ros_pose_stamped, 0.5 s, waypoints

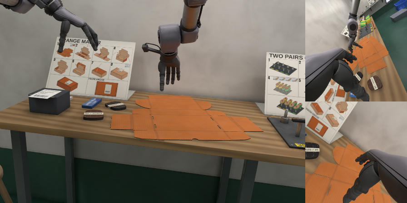R 604 -99 133, 0 0 -100, 100 0 0, 96, tips 15 -12 123, 26 105 124, 5 106 125, -16 106 122, -40 102 103. L 467 197 267, 6 -8 -99, -41 91 -10, 96, tips 15 12 123, 26 -105 124, 5 -106 125, -16 -106 122, -40 -102 103. Base. Camera -413 -196 371, 95 13 -29, 15 -99 6
right_pose: {position: {x: 0.6037, y: -0.0988, z: 0.1333}, orientation: {x: 0.707, y: 0.707, z: 0.000, w: 0.000}}
right_gripper: {position: 0.0960}
right_thumb: {thumb_x: 0.0150, thumb_y: -0.0120, thumb_z: 0.1231}
right_index: {index_x: 0.0259, index_y: 0.1054, index_z: 0.1244}
right_middle: {middle_x: 0.0050, middle_y: 0.1063, middle_z: 0.1253}
right_ring: {ring_x: -0.0161, ring_y: 0.1062, ring_z: 0.1217}
right_little: {little_x: -0.0397, little_y: 0.1020, little_z: 0.1032}
left_pose: {position: {x: 0.4669, y: 0.1967, z: 0.2665}, orientation: {x: -0.211, y: 0.976, z: -0.046, w: 0.023}}
left_gripper: {position: 0.0960}
left_thumb: {thumb_x: 0.0151, thumb_y: 0.0120, thumb_z: 0.1231}
left_index: {index_x: 0.0259, index_y: -0.1055, index_z: 0.1244}
left_middle: {middle_x: 0.0050, middle_y: -0.1062, middle_z: 0.1253}
left_ring: {ring_x: -0.0161, ring_y: -0.1063, ring_z: 0.1217}
left_little: {little_x: -0.0397, little_y: -0.1021, little_z: 0.1032}
base: {forward: 0.0000, left: 0.0000, turn_left: 0.000}

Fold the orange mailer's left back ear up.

right_pose: {position: {x: 0.6037, y: -0.0988, z: 0.1332}, orientation: {x: 0.707, y: 0.707, z: 0.000, w: 0.000}}
left_pose: {position: {x: 0.4625, y: 0.1987, z: 0.2638}, orientation: {x: -0.211, y: 0.977, z: -0.042, w: 0.011}}
left_thumb: {thumb_x: 0.0150, thumb_y: 0.0119, thumb_z: 0.1231}
left_index: {index_x: 0.0259, index_y: -0.1054, index_z: 0.1244}
left_middle: {middle_x: 0.0050, middle_y: -0.0997, middle_z: 0.1258}
left_ring: {ring_x: -0.0156, ring_y: -0.1028, ring_z: 0.1222}
